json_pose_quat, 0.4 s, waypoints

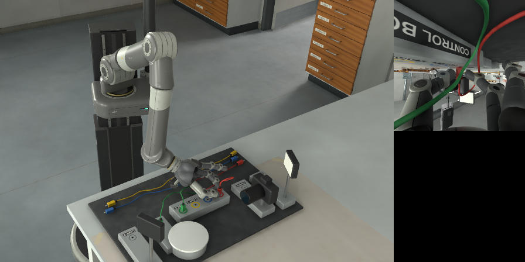R 543 304 71, 35 79 -50, -91 42 3, 21, tips 0 -21 175, 30 102 173, 0 23 178, -30 102 173. Base. Camera 1839 -154 1285, -79 23 -57, 25 97 4
{"arm": {"position": [0.543, 0.304, 0.071], "rotation": [0.413, -0.460, 0.734, 0.279], "gripper": 0.021, "thumb": [0.000, -0.021, 0.175], "index": [0.030, 0.102, 0.173], "middle": [0.000, 0.023, 0.178], "ring": [-0.030, 0.102, 0.173]}, "base": [0.000, 0.000, 0.000]}

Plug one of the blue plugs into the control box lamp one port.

{"arm": {"position": [0.542, 0.303, 0.072], "gripper": 0.026, "thumb": [0.000, -0.026, 0.176], "index": [0.030, 0.124, 0.158], "ring": [-0.030, 0.124, 0.158]}}
